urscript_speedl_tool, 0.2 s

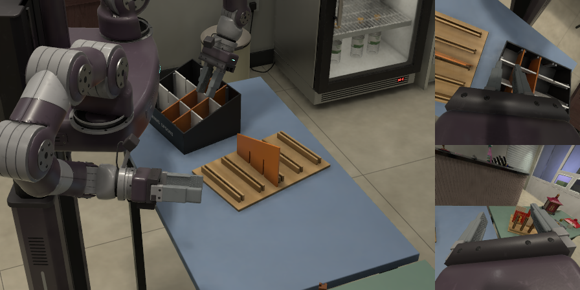R -45 891 1117, 100 7 -4, 0 -41 -91, 94. L -35 1024 1713, -37 85 -37, -73 -1 69, 26. Base. Camera 1187, 0 58 82, 100 0 0

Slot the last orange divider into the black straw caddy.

speedl(in_tool([-0.001, 0.001, 0.000, 0.00, 0.00, 0.00]), a=5) # right
rq_move(0) # right
speedl(in_tool([0.032, -0.171, 0.001, 0.58, 0.18, -0.87]), a=5) # left
rq_move(186) # left
set_base([0.000, 0.000, 0.00])
